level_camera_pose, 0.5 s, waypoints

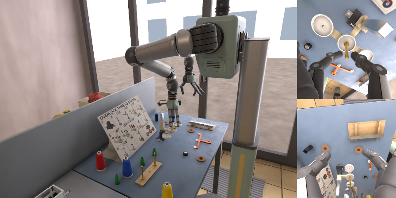R 283 454 1401, 0 100 0, 85 0 -52, 69, tips 0 -44 145, 23 103 129, 0 43 147, -23 100 132. L 128 547 1143, -2 100 1, -3 -1 100, 17, tips 0 19 145, 23 -97 134, 0 -16 146, -23 -94 136. Base. Camera 701, -2 33 94, 100 5 0
R571614600500600500585500448069t500500500i500500500m500500500r500500500 L532637536498600501497499600017t500500500i500500500m500500500r500500500 B500500500

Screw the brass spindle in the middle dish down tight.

Ri500499500r500503497 L532637536498600501410498544017i500494495r500492494
